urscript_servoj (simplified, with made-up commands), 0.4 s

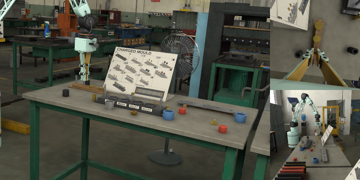R joints 28 29 122 0 29 -118, 581 -292 78, 0 0 -100, -100 0 0, 11. Torso joints 83. Base. Camera -1049 -1403 481, 88 41 -23, 44 -90 8
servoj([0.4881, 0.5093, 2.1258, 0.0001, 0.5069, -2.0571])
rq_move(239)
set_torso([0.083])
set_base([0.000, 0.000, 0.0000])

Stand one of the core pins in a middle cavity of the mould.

servoj([0.4882, 0.4966, 2.1215, 0.0001, 0.5235, -2.0571])
rq_move(255)
